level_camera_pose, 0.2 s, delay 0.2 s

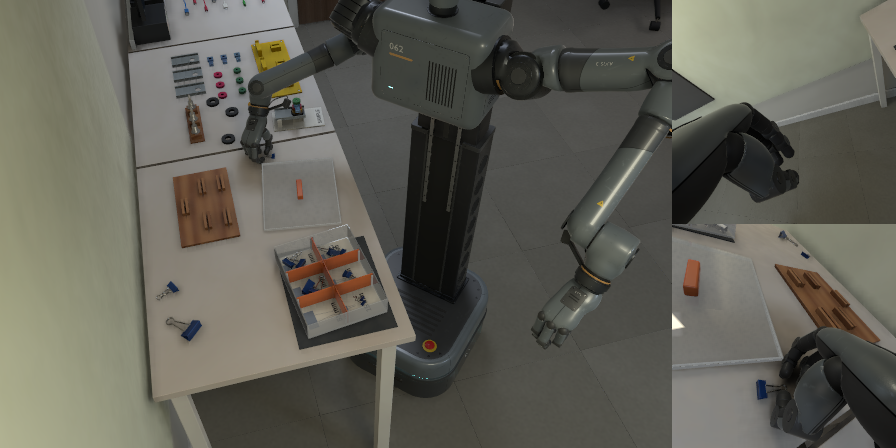R -263 1385 1536, 19 98 -6, -54 5 -84, 6, tips 17 30 107, 25 61 108, 6 44 75, -13 40 67. L 391 1122 715, -1 100 1, 75 0 66, 15, tips 17 -31 123, 25 -63 125, 6 -63 125, -13 -41 67. Base. Camera 1383, -2 74 67, 100 3 0
R434846634519598494446505416006t500500500i500500500m500500500r500500500 L598781429499600501575500566015t500500500i500500500m500500500r500500500 B500500500

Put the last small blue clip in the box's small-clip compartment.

R434847634520598494446506416000t500504500i500493500 L598780429500600501575499566015
